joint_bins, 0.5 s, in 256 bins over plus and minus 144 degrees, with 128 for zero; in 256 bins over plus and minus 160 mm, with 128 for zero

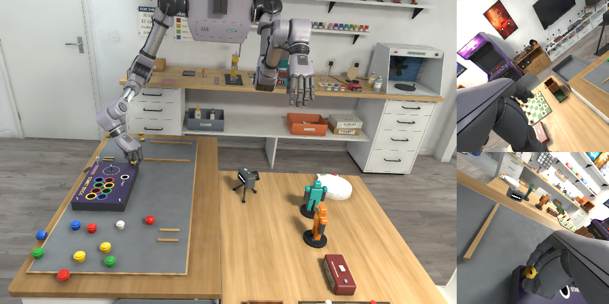R joints 1 24 80 61 -73 -81, 390 -344 951, 0 0 -100, 36 93 0, 20, tips 15 28 125, 22 63 126, 5 62 126, -11 40 66, -27 38 59. L joints 40 -3 105 -3 -108 -1, 589 256 1362, 0 0 -100, -100 0 0, 96, tips 15 12 123, 26 -105 124, 5 -106 125, -16 -106 122, -40 -102 103. Torso joints 747. Base. Camera 1650 2 1723, -87 5 -48, 1 100 7

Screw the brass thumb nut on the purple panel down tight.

126 128 130 128 131 132 0 136 170 99 126 105 117 128 106 116 128 128 124 128 128 124 128 128 128 128 128 128 255 128 128 128 128 128 128 128 128 128 128 128 128 128 128 128 128 128 128 128
